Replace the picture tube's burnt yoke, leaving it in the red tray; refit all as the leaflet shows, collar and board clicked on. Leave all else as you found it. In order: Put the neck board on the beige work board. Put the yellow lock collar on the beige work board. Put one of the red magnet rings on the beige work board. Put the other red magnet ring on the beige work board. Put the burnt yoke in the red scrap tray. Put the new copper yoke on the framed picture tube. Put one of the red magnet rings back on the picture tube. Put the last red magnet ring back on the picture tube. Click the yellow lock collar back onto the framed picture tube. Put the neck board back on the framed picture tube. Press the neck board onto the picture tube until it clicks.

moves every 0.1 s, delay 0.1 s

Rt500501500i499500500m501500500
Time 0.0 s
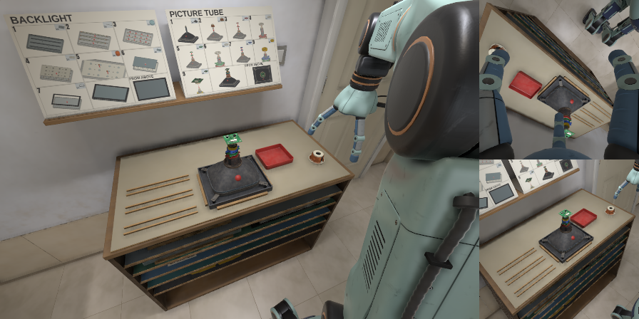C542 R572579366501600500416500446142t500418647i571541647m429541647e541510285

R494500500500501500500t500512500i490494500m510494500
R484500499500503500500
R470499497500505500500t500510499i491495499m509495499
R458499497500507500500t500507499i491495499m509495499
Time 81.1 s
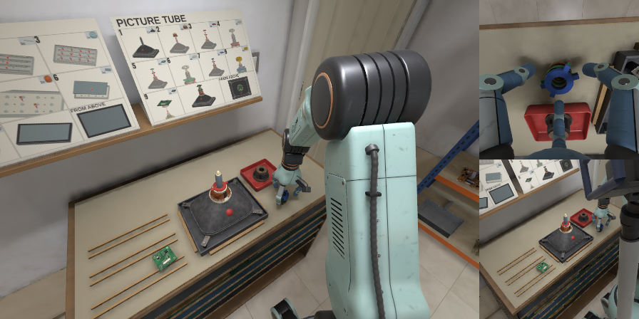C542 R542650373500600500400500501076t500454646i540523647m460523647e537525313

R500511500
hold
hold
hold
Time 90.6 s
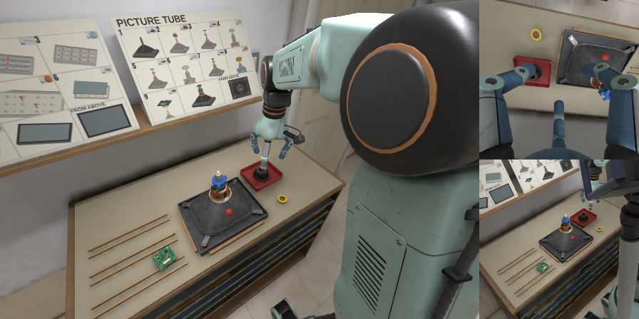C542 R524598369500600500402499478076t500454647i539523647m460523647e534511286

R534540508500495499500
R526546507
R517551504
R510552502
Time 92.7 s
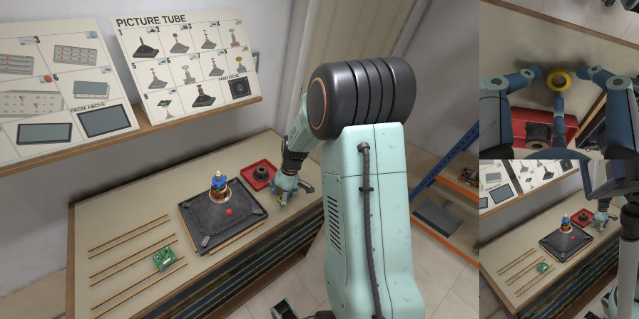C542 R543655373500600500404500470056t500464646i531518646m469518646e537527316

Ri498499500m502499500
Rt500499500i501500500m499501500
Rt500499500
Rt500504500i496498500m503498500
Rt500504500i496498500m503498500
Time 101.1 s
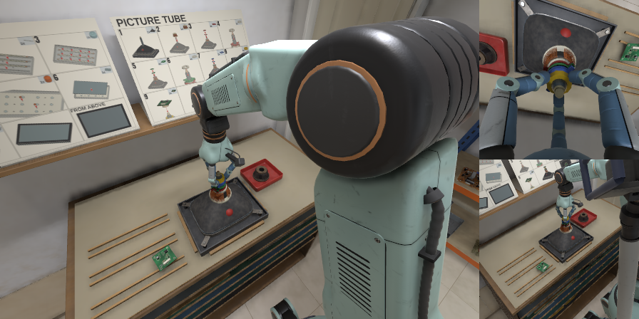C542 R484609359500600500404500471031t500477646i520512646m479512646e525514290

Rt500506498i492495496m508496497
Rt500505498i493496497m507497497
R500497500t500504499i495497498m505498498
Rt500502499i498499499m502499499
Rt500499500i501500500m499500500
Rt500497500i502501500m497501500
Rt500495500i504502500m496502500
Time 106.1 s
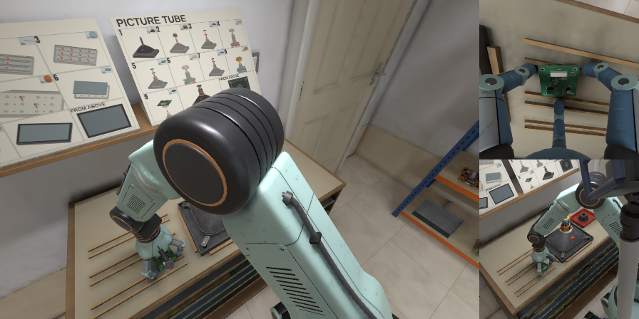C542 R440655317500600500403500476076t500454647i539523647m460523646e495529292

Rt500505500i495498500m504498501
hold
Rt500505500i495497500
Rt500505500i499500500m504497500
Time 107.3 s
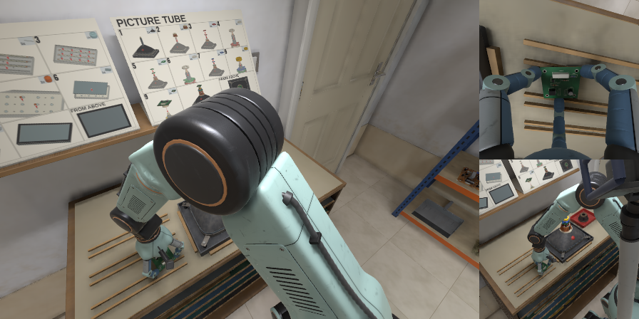C542 R441655317500600500403500475060t500463646i536521647m469518646e495529292

hold
R500496501
R500487500
R500476500
R500465500i493493499
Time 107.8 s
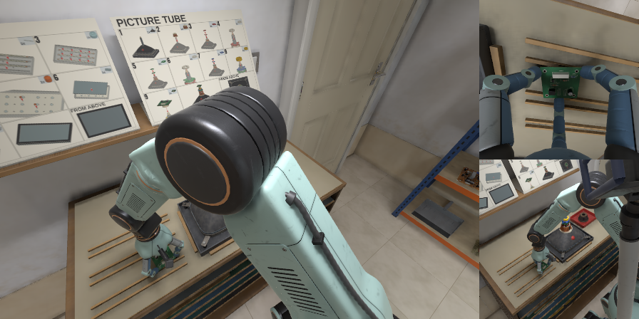C542 R441652317500600500403500475060t500463646i535522646m469518646e496528292

R500456500
R500451499i494492499m502501499
R500449500
R501447501
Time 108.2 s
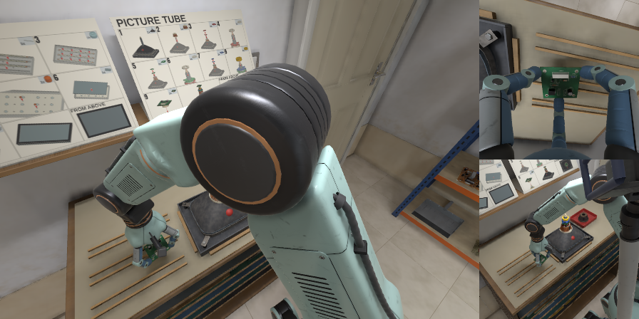C542 R440634317499600500403499476060t500463646i535521647m469518646e505520287

R504448504
R507449508
R512451514
R518456519500501499500
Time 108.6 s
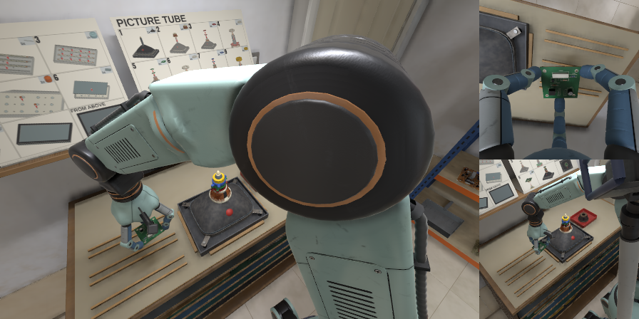C542 R442611319499600500403499476060t500463646i535521647m470519645e514515283

R524462524500503499500
R529470529500505500500
R533479533500507500500
R535486536500507499500
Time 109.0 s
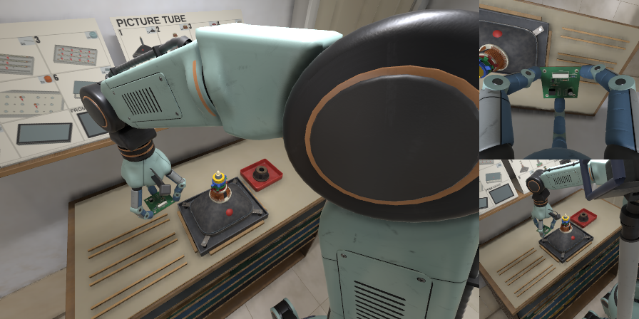C542 R453594329499600500402499480060t500463646i535521647m470519645e523512281

R536492537500506499500
R537496538501506499500
R536499536501506499500
R535500535500505500500
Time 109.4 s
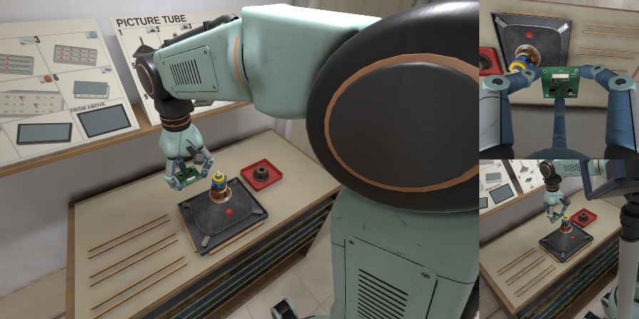C542 R469590345500600500401500490060t500463646i535521647m470519645e527511282

R530503530500504500500
R522507522501504499500
R514511514
R507513507
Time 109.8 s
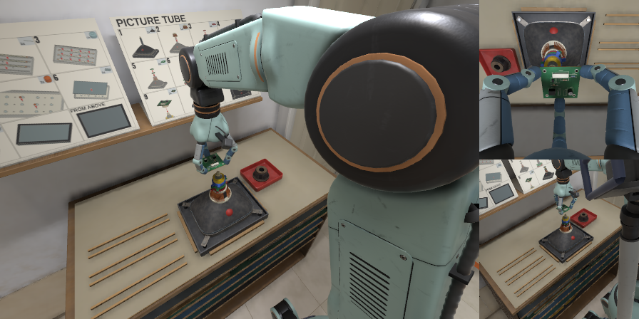C542 R482591357500600500400500497060t500463646i535521647m470519645e527512285

R502511503
hold
R500501500
Ri494492498
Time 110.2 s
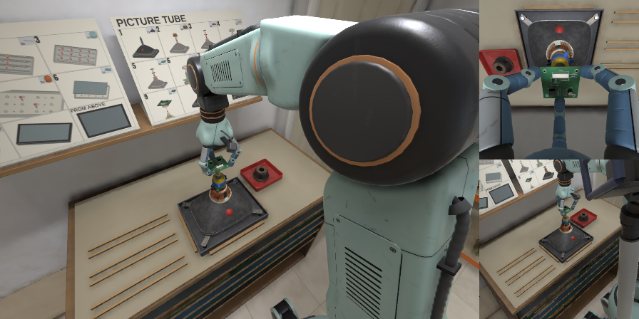C542 R484595359500600500400500497060t500463646i535521647m470519645e527513287

hold
R500502499500501500500
R500506499
R500509499
R500509500
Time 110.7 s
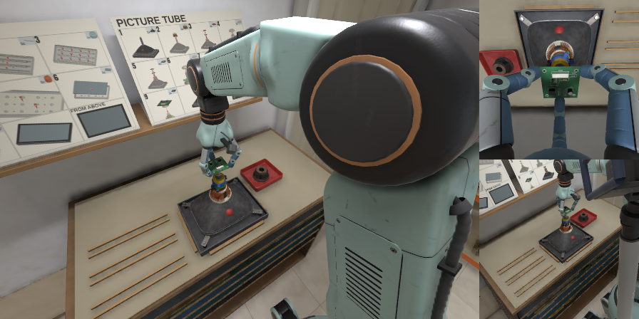C542 R484596359500600500400500498060t500463647i535520647m470519645e527513287

R500507500
R500507500
R500506500
hold
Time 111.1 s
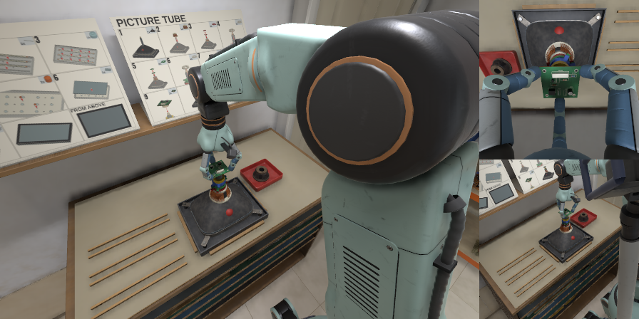C542 R484600359500600500400500498060t500463647i535520647m470519645e526513288

hold
hold
Rt500503499i497496499m500500501
Rt500501500i499500500m500499500
Rt500498500i502501500m498501500
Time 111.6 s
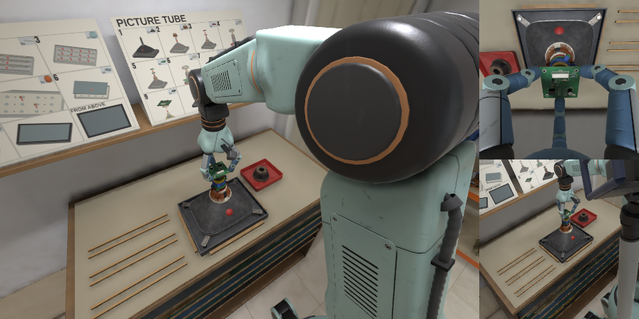C542 R484601359500600500400500498060t500463647i536520647m470519645e526513288

Rt500496500i504502500m496502500
Rt500492500i506503500m493504500
Rt500493500m493504501
Ri501500500
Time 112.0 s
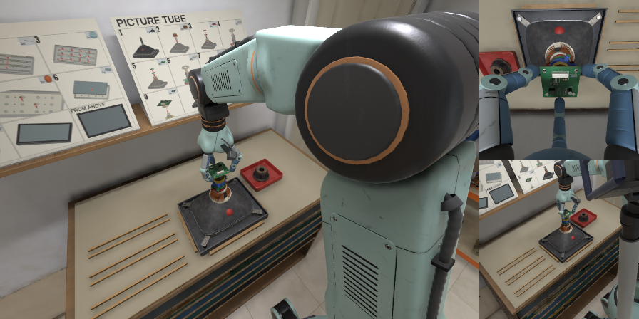C542 R484601359500600500400500498069t500458647i539523647m466520646e526513288

Rm497501501
R499497499
R498492499500499500500m499500500
R499491499m499500500
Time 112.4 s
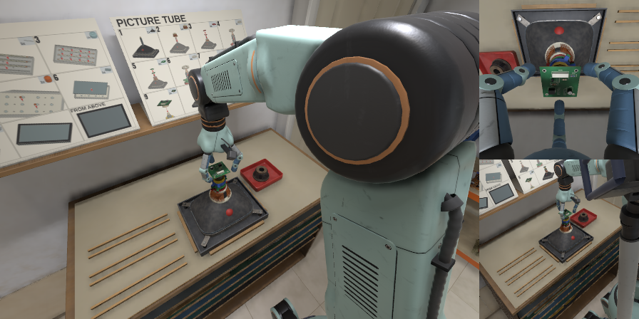C542 R484600359500600500400500498076t500454647i540523647m461523647e526513288

R500495499
hold
hold
Rt500506500i495497500m505497500
Rt500512500i489494500m510494500
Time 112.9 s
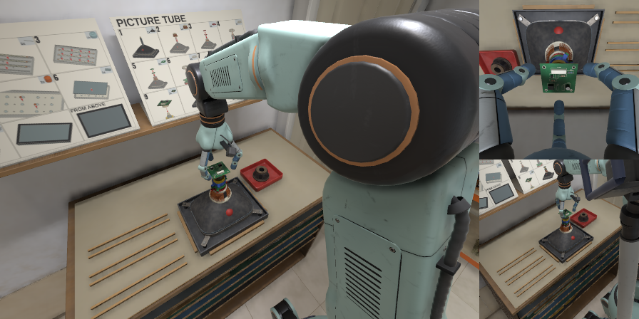C542 R483598359500600500400500497076t500454647i540523647m460523647e527513287

Rt500512500m510494500
Rt500512500i489494500m511494500
Rt500504499i495497499m505497499
Rt500516495i480489492m519489492
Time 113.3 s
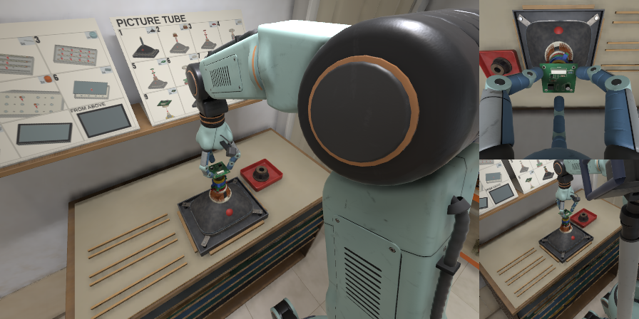C542 R483598359500600500400500497051t500467647i530517647m471517647e527513287

Rt500504499i494497498m505497498
Rt500516495i481489492m518489492
Rt500495502i505503503m495503503
Rt500507498i492495498m508495498
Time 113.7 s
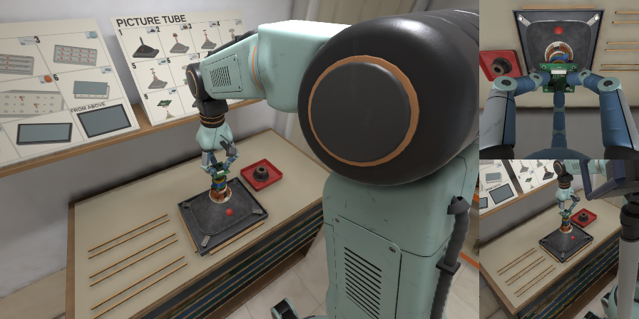C542 R483598359500600500400500497024t500478644i516510643m483509642e527513287

Rt500492503i511506505m490506505
hold
Rt500493503
Ri504502501
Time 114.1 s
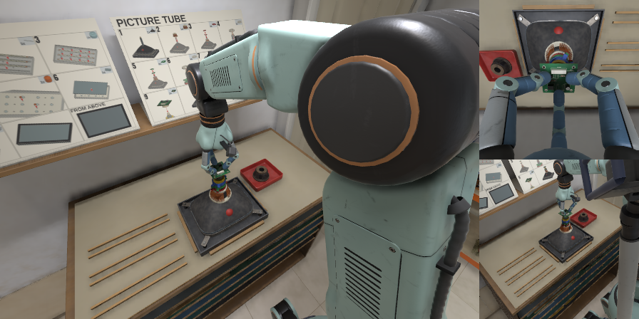C542 R483598359500600500400500497030t500476645i520511645m481511645e527513287

hold
hold
R500503500
R499507500
R499509500
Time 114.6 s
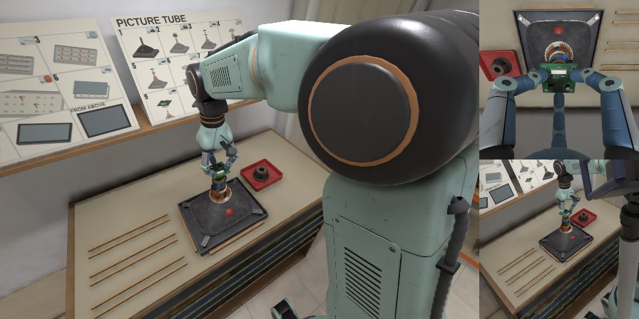C542 R483598359500600500400500497038t500473647i523513646m477513646e527513287

R500511500
R500514500
R499516500
R499516500t500503500i497498500m503498500
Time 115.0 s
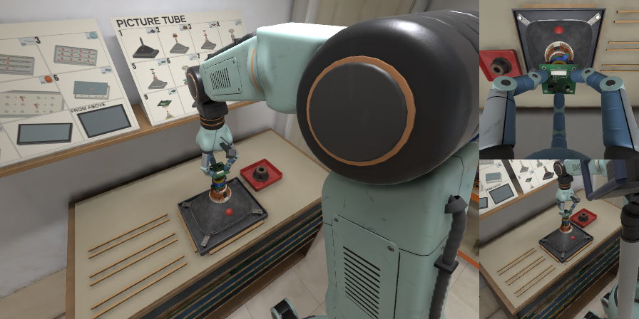C541 R483599359500600501400500497038t500473646i523514646m477513646e526513288

Rt500509497i490494497m510494497
R499511500t500515495i483490493m517490493
R499506500t500518493i480488490m520488490
R497499500t500513496i488492494m511493494
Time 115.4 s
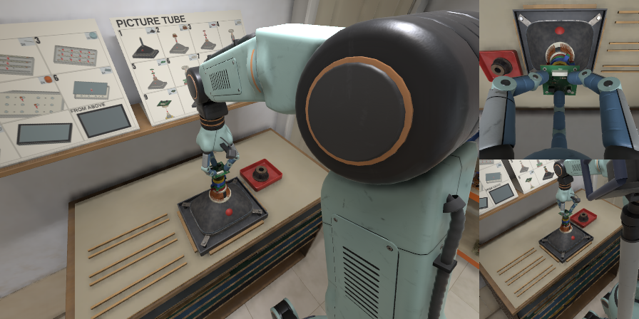C541 R483599359501600501400501497024t500477644i516510643m485509643e526513288

R499494500t500488505i514508507m485508507
R501494500m483511509
R500497500
Rt500496501m494504502
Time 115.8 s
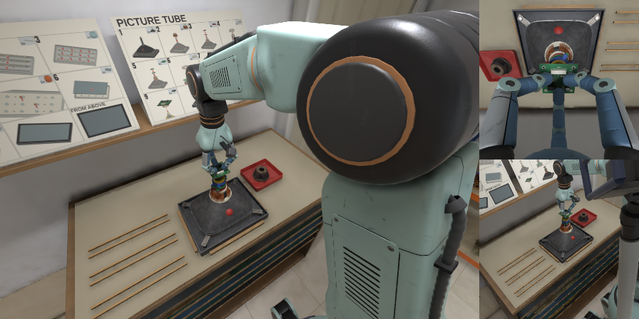C542 R483598359500600500400500497026t500477646i517510645m483509645e526513287

hold
Rt500499500i502501500m498501500
Rt500486500i512507500m488507500
Rt500481500i517509500m483510500
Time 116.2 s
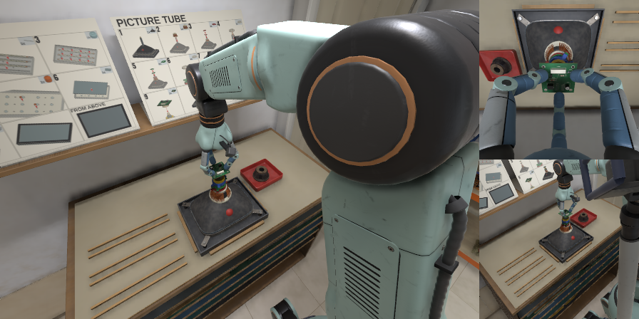C542 R483598359500600500400500497038t500473647i523514647m477513647e526513287

Rm486508500
hold
hold
R500501500i501501500
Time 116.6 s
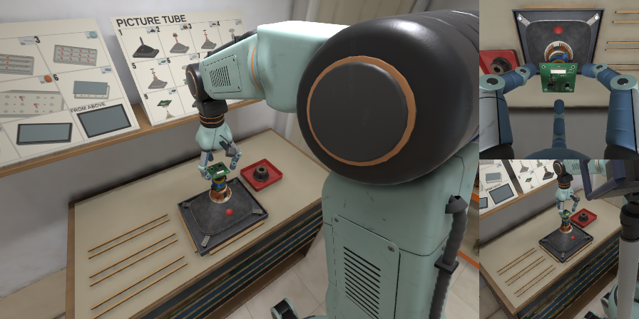C542 R483598359500600500400500497074t500455647i539522647m461522647e526513287

R501504499
R501507499
R501509498
R501509498
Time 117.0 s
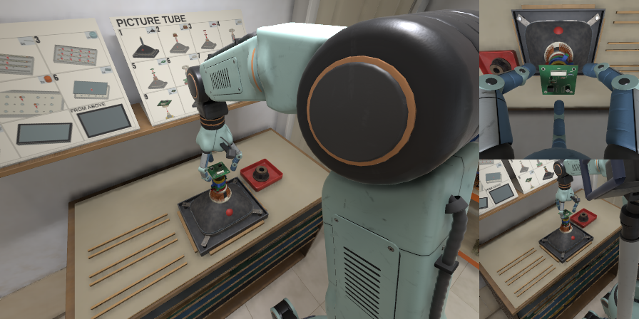C542 R483599359500600500400500497076t500454647i540523647m461523647e526513287

hold
R500502500
hold
R500500500
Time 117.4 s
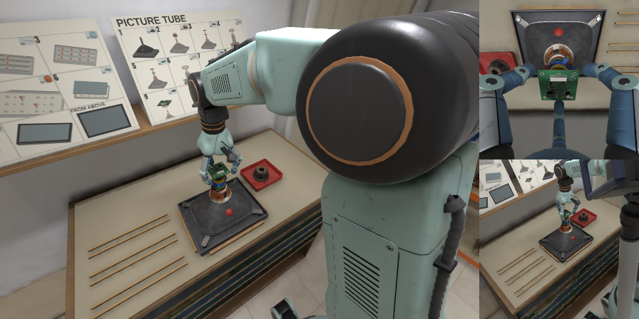C542 R484602358500600500400500497076t500454647i540523647m461523647e526513287

Rt500505500i496498500m504498500
hold
Rt500505500i496497500m504497500
Rt500506500i496497500m504497500
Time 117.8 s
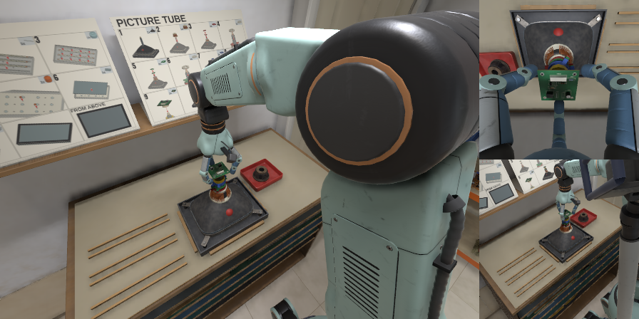C542 R484602358500600500400500497069t500458647i537521647m463521647e526513287

Rt500501500i495497500m505497500
Ri495498500m505498500
Ri499500500m505498500
Rt500506499i496498499m504498499
Rt500508498i494496498m505497498
R500499500
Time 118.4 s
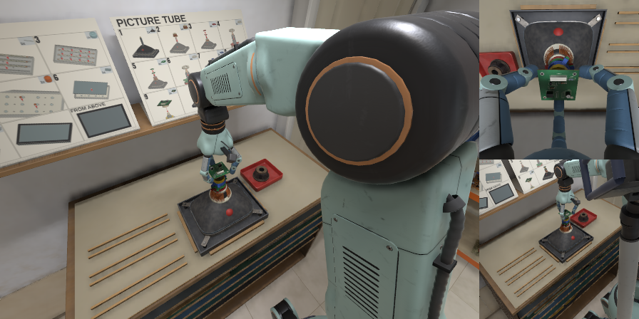C542 R484602358500600500400500497061t500460647i533520647m468518647e526513287

R500497500
R500496499m505497499
Ri495495499
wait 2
Rt500503499i497497499m503498499
Rt500501500i499500500m501500500
R500498500t500498500i502501500m498501500
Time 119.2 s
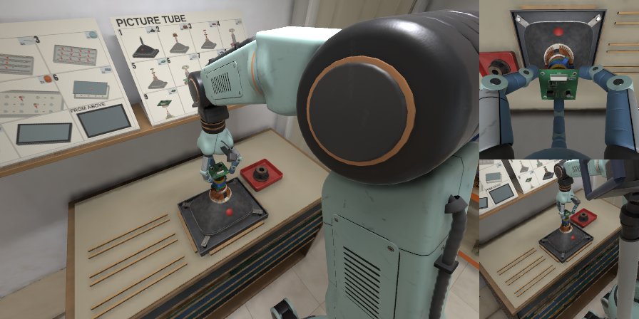C542 R484601358500600500400500497062t500460647i533520647m467518647e526513287

Rt500496500i504502500m496502500
Rt500492500i508504500m491505500
hold
Rt500497500m495503500
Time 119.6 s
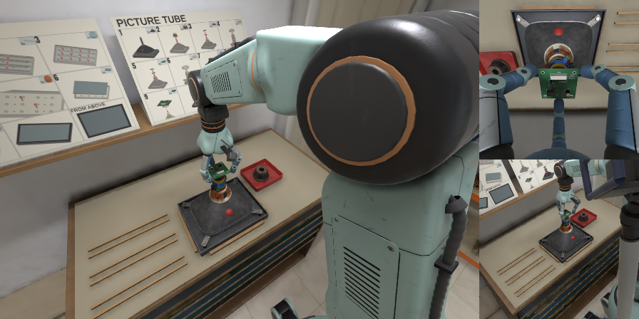C542 R484601358500600500400500497071t500455647i537522647m463521647e526513287

hold
R500496500
R500488500
R501478498
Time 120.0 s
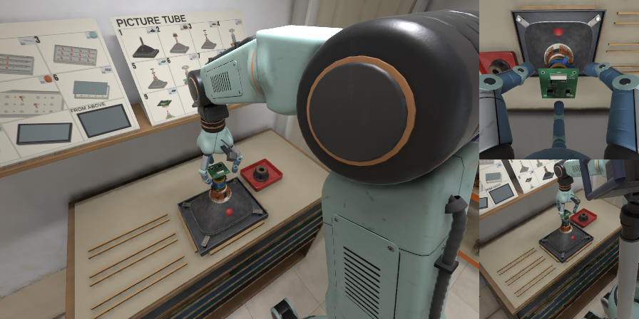C542 R484600358500600500400500497080t500452647i541524647m459523647e527513287

R504468494
R507464488
R512465482
R513471479
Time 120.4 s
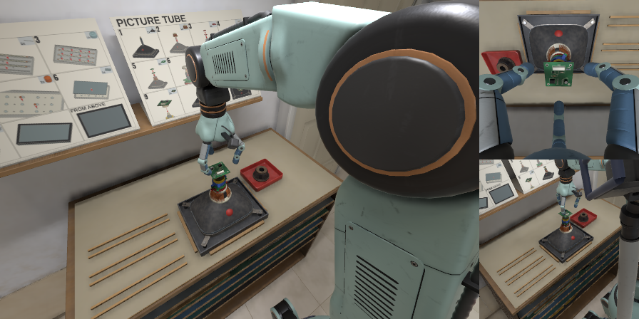C542 R485588356500600500400500497080t500452647i541524647m459524647e530511282

R511479483
R507487490
hold
hold
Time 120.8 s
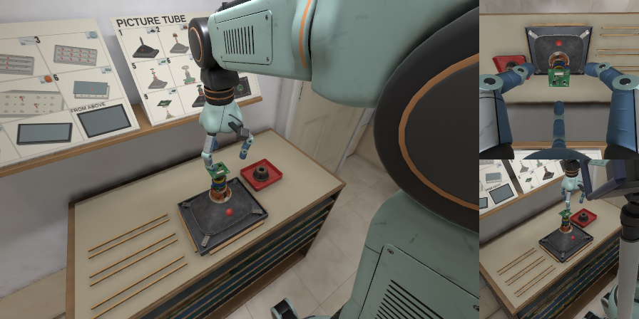C541 R490578349500600501400500497080t500452647i541524647m459524647e534508274

hold
hold
hold
hold
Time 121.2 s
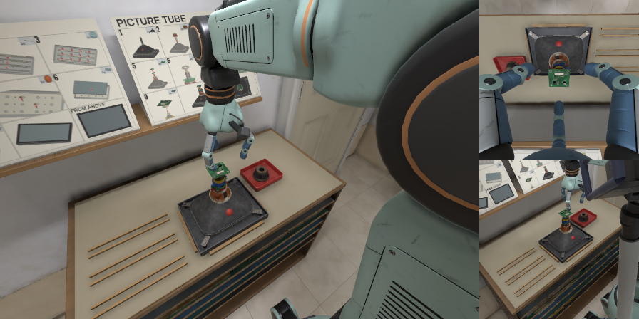C542 R490578348500600500400500497080t500452647i541524647m459524647e534508274

hold
hold
hold
hold
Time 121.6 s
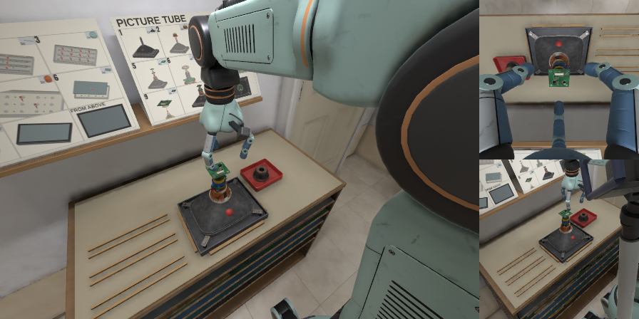C542 R490578348500600500400500497080t500452647i541524647m459524647e534508274

hold
hold
hold
hold
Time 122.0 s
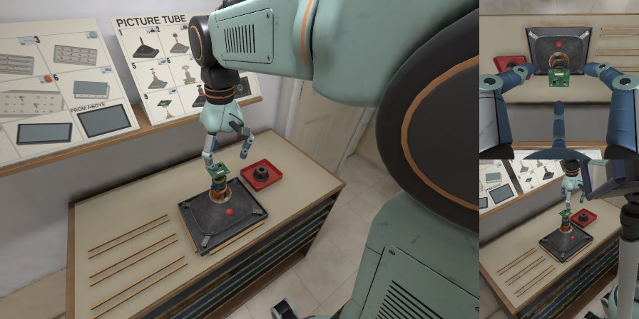C542 R490578348500600500400500497080t500452647i541524647m459524647e534508274

done
